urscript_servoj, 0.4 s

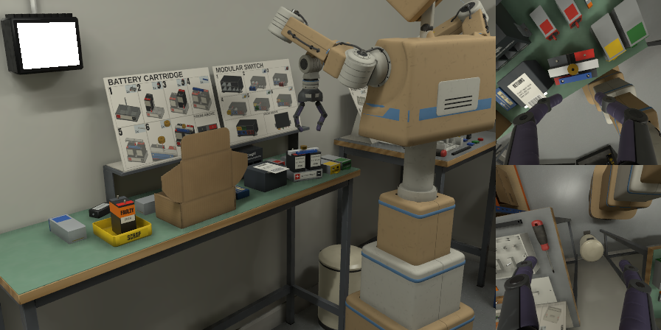R joints -44 136 27 117 -52 16 61, 341 -377 177, 0 0 -100, 0 100 0, 126, tips 0 -74 146, 0 74 147. L joints 119 17 -118 107 -64 20 -112, 375 167 205, 1 0 -100, -34 -94 0, 50, tips 0 34 146, 0 -33 146. Torso joints 621. Base. Camera -1062 1305 602, 82 -50 -28, -52 -85 -2
servoj([-0.7713, 2.3705, 0.4657, 2.0497, -0.9058, 0.2721, 1.0619]) # right
rq_move(0) # right
set_thumb([0.000, -0.074, 0.146]) # right
set_index([0.000, 0.074, 0.147]) # right
servoj([2.0684, 0.3035, -2.0575, 1.8616, -1.1212, 0.3456, -1.9622]) # left
rq_move(153) # left
set_thumb([0.000, 0.034, 0.146]) # left
set_index([0.000, -0.033, 0.146]) # left
set_torso([0.621])
set_base([0.000, 0.000, 0.0000])

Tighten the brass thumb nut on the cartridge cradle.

servoj([-0.7728, 2.3719, 0.4659, 2.0469, -0.9053, 0.2730, 1.0610]) # right
servoj([2.1256, 0.3479, -1.9695, 2.0049, -1.1732, 0.3860, -1.6947]) # left
set_index([0.000, -0.034, 0.146]) # left
